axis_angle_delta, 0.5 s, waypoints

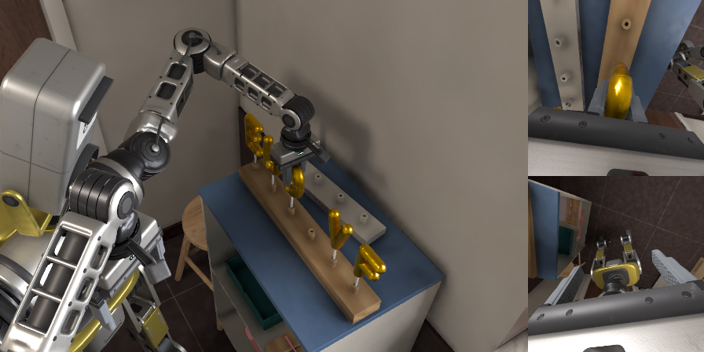R 271 -68 451, 0 0 -100, 0 -100 0, 110. L 276 483 176, 0 -1 -100, -51 -86 1, 26. Base. Camera 643 -347 1144, -33 60 -73, 88 47 0

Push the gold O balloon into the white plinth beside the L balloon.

right position: 0.0 0.0 0.0
left position: 1.3 2.7 4.7; rotation: 0.15 -0.13 0.98 1.0; gripper: 0.0
base: 0.0 0.0 0.0
